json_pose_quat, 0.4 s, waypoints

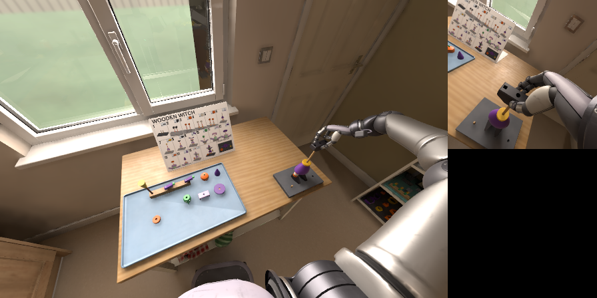R 496 -458 271, -10 37 -92, 97 23 -1, 19, tips 13 22 105, 21 54 106, 6 55 105, -8 36 47. Base. Head -7 49. Camera 129 -13 719, 66 -8 -75, -13 -99 0
{"arm": {"position": [0.496, -0.458, 0.271], "rotation": [0.157, -0.608, -0.769, -0.116], "gripper": 0.019, "thumb": [0.013, 0.022, 0.105], "index": [0.021, 0.054, 0.106], "middle": [0.006, 0.055, 0.105], "ring": [-0.008, 0.036, 0.047]}, "base": [0.000, 0.000, 0.000], "head": [-0.128, 0.848]}

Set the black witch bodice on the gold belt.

{"arm": {"position": [0.495, -0.458, 0.209], "gripper": 0.004, "thumb": [0.016, 0.038, 0.100], "index": [0.019, 0.046, 0.103], "middle": [0.005, 0.050, 0.103], "ring": [-0.008, 0.035, 0.048]}}
